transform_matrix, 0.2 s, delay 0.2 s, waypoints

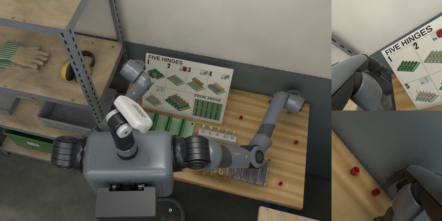R 491 -733 48, 1 -24 -97, 98 -18 5, 41, tips 17 7 123, 27 85 125, 6 44 75, -13 40 67. L 507 -7 284, 0 0 -100, -100 0 0, 96, tips 17 13 122, 29 -106 123, 6 -107 125, -18 -107 121. Base. Camera -395 -152 1537, 50 2 -86, -1 -100 -3
right matrix: 0.189 0.982 0.005 0.491 0.953 -0.182 -0.242 -0.733 -0.237 0.051 -0.970 0.048; gripper: 0.041; thumb: 0.017 0.007 0.123; index: 0.027 0.085 0.125; middle: 0.006 0.044 0.075; ring: -0.013 0.040 0.067
left matrix: 0.000 -1.000 0.000 0.507 -1.000 0.000 0.001 -0.007 -0.001 0.000 -1.000 0.284; gripper: 0.096; thumb: 0.017 0.013 0.122; index: 0.029 -0.106 0.123; middle: 0.006 -0.107 0.125; ring: -0.018 -0.107 0.121
base: 0.000 0.000 0.000

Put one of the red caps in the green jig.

right matrix: 0.189 0.982 0.005 0.502 0.953 -0.182 -0.243 -0.731 -0.237 0.050 -0.970 0.025; gripper: 0.040; index: 0.027 0.086 0.125; middle: 0.006 0.044 0.076
left matrix: 0.000 -1.000 0.000 0.507 -1.000 0.000 0.000 -0.007 0.000 0.000 -1.000 0.284
